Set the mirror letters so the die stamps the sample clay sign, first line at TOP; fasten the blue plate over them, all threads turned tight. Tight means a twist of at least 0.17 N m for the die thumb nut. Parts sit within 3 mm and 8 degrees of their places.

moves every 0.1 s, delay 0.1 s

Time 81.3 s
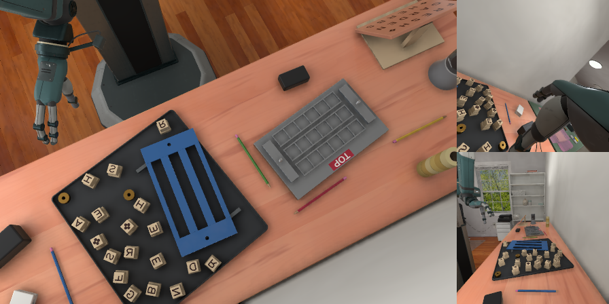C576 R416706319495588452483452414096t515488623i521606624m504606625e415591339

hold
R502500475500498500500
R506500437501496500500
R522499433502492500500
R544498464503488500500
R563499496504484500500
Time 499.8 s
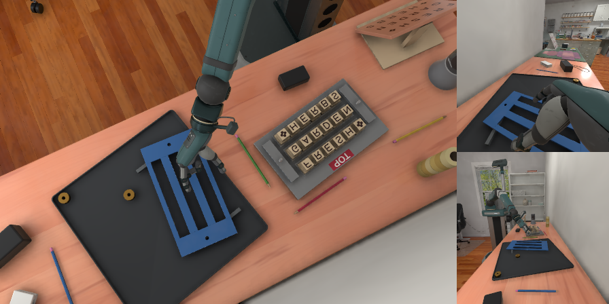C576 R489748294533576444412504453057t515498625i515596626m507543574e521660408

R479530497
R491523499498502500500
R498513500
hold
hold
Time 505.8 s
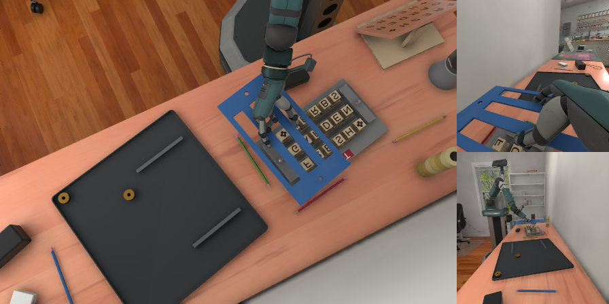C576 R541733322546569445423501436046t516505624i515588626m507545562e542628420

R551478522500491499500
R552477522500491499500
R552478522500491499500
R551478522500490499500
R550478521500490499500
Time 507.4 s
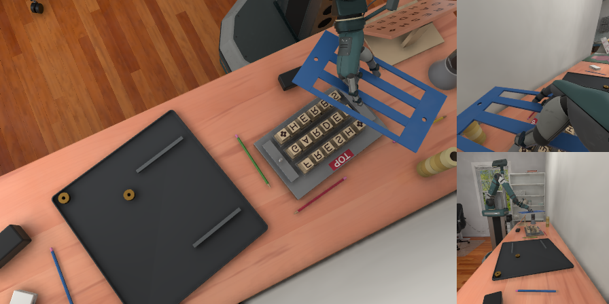C576 R587714343561568460445501417046t514505624i515588626m507545562e558610442

B515500500
B522500500
B528500500
B534500500
B539500500
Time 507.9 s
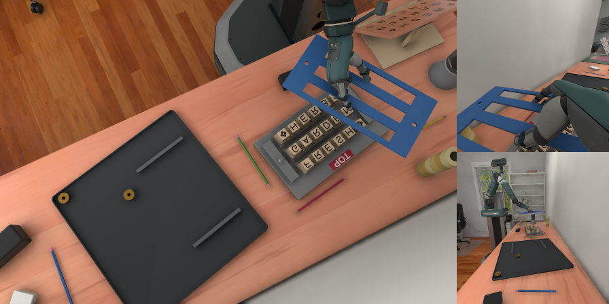C576 R579714339561569460445501417047t514505625i515588626m507545562e551610438

B545500500
B550500500
B555500500
B559500500
B563500500
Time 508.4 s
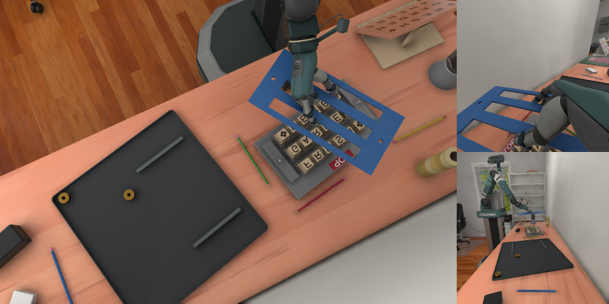C576 R558714329561569460445501417047t514505625i515588626m507545562e530610427

B567500500
B570500500
B573500500
B575500499
Rt504528497 B577500499
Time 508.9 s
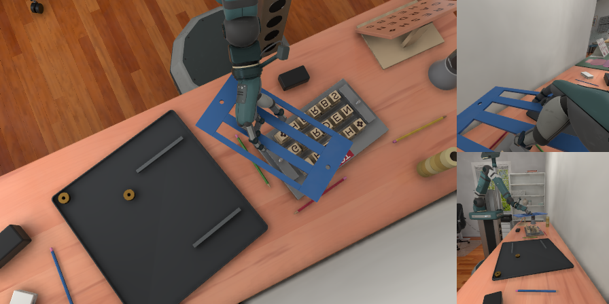C576 R527714313561568460445501417047t514505625i515588626m507545562e499610412

B578500500
B578500500
B579500500
B578500500
B577500500
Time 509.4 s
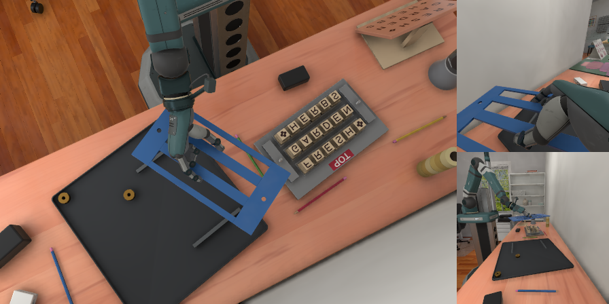C576 R492714296561569460445501417046t515505625i515588626m507545562e464610394

B576500500
B574500499
B572500500
B568500500
B565500500
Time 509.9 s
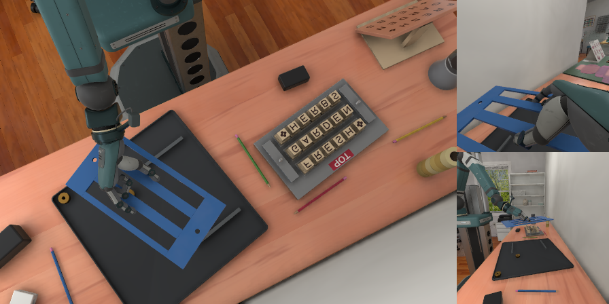C576 R457714278561568460445501417046t515505625i515588626m507545562e429610377

B561500499
B557500499
B552500500
B547500500
B542500500
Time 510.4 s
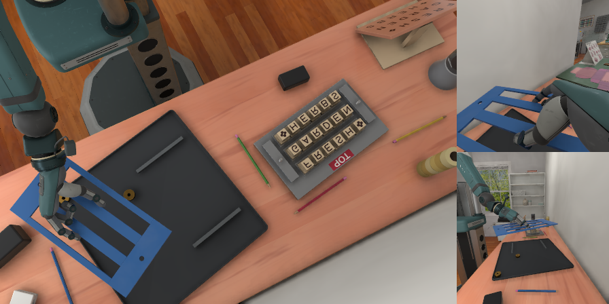C576 R429714265561568460445501417046t515505625i515588626m507545562e402610364

B536500500
B530500500
B524500500
B518500500
B511500500
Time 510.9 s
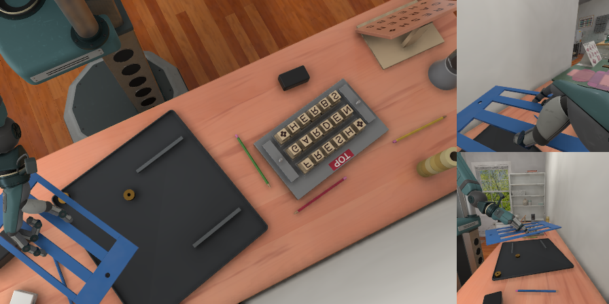C576 R414714257561568460445501417046t515505625i515588626m507545562e386610356

B505500501
B501500510
B500500527
R501499501 B500500545
B500500555
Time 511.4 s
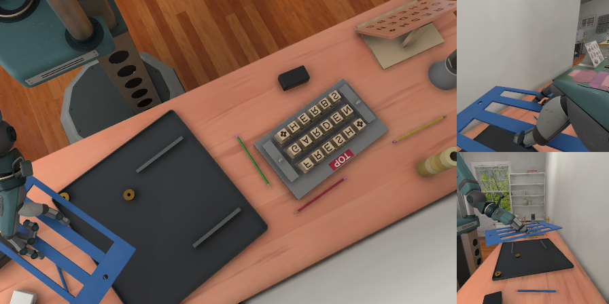C576 R415714256562568462447501415046t515505625i515588626m507545562e385610354

R501499501 B500500552
B500500538
R499498500 B500500518
hold
R498498500
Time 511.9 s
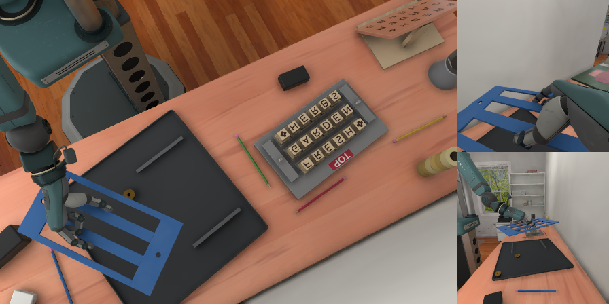C576 R437714262567569472460501408046t515505625i515588626m507545562e392610354

hold
hold
hold
R504503504500499500500
R509507508500498500500
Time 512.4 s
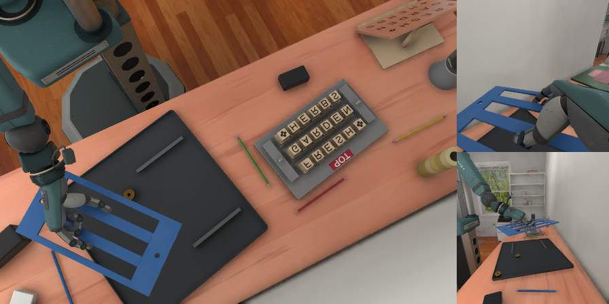C576 R437714262567568471460501408046t515505625i515588626m507545562e392610354

R517514513500496500500
R525519518500494500500
R532526523500492501500
R537530526499490501500
R539532528499490500500
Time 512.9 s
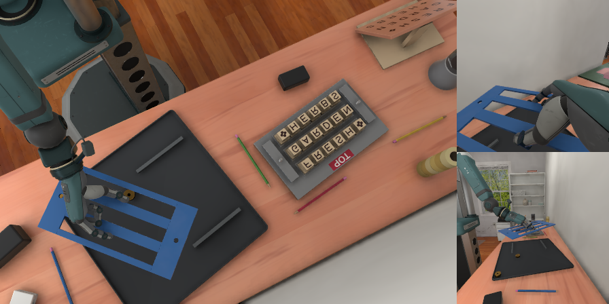C576 R446722269569569477468501405046t516505625i515588626m507545562e397613351

R540532529500490500500
R540531529500490500500
R540532529500490500500
R539532529500490501500
R538532528500490501500
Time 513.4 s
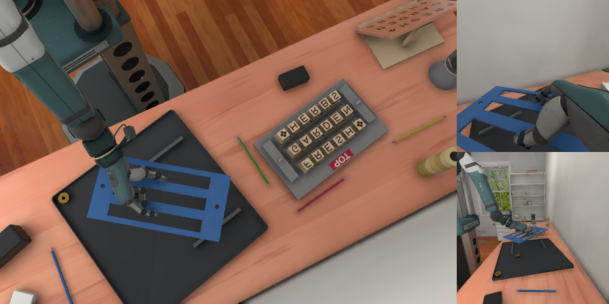C576 R466739283571569489485500401046t516505625i515588626m507545562e411623345

R534530524500491500500
R528528521500493500500
R523527517500494500500
R518527514500495500500
R511527509
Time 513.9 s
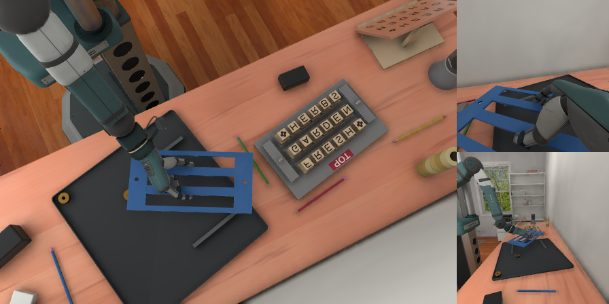C576 R482755295571570499499500400046t516505625i515588626m507545562e425636343

R504524504
R500518501
R499513500
R499510500
R499509500
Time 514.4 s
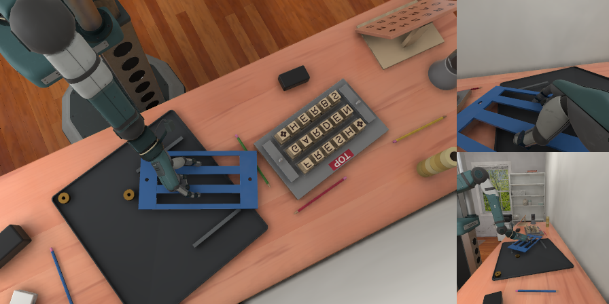C576 R485766297571570501501500400046t516505625i515588626m507545562e430646340

R499506500
hold
Rt502528497
hold
R500499501t501521499i501479499
